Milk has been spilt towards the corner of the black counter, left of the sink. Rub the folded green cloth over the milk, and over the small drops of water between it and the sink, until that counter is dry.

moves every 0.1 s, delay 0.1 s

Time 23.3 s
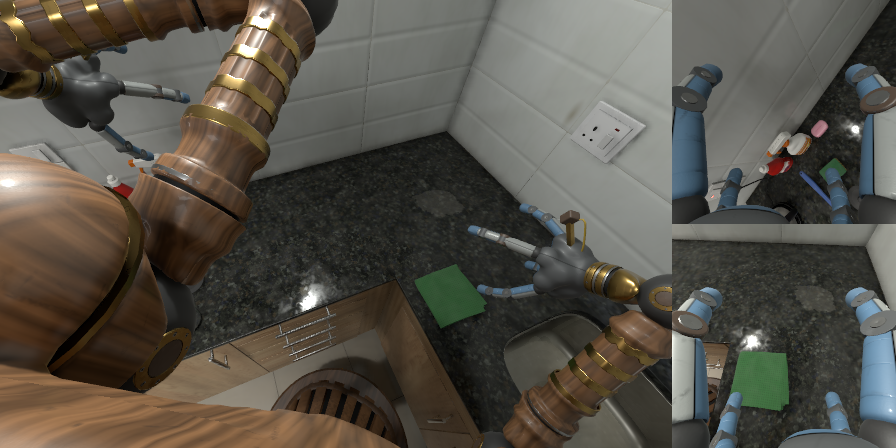C554 R604642333469565570583554487195t500390679i610500679m500610679r390500678e581673230 L392581389502566575599491505195t500610679i610500679m500390679r390500679e489527366

hold
hold
hold
hold
hold
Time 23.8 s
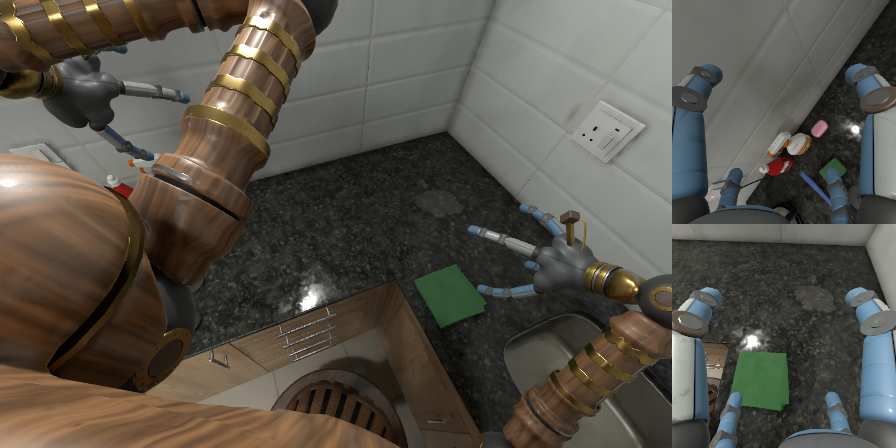C554 R604642333469565570583554487195t500390679i610500679m500610679r390500678e580673230 L392581389502566575599491505195t500610679i610500679m500390679r390500679e489527366

hold
hold
hold
hold
hold
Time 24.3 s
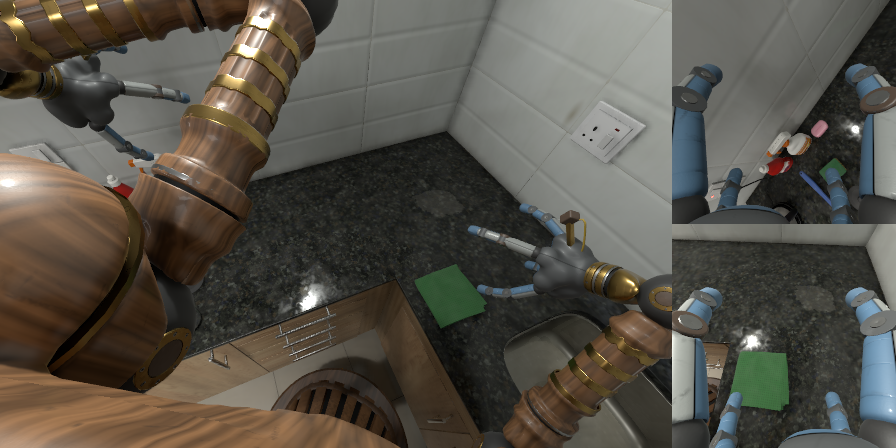C554 R604642333469565570583554487195t500390679i610500679m500610679r390500678e580673230 L392581389502566575599491505195t500610679i610500679m500390679r390500679e489527366

done
